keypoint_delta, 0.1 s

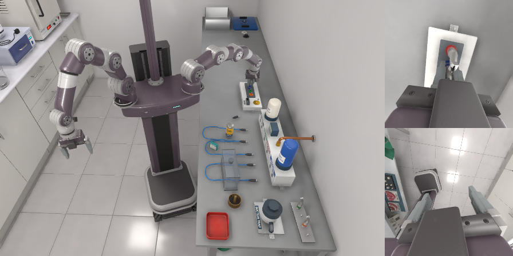R -532 916 754, 0 100 0, -96 0 -28, 94. L 418 1118 1572, 1 98 21, 100 0 -4, 19. Base. Camera 1197, -1 71 71, 100 1 0

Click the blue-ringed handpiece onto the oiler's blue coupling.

R501499500499501501499501501 L499516499480500499517500498 B500500500
